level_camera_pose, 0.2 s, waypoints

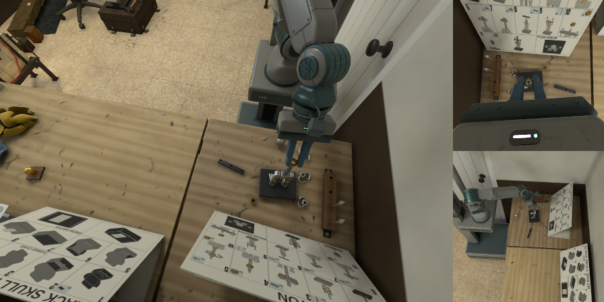R 156 477 192, -5 88 -47, -99 1 11, 18. Base. Camera 1526, -2 91 42, 100 2 0
R539619298495588453401501511018 B500500500

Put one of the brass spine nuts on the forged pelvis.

R539622298494588452401500511000
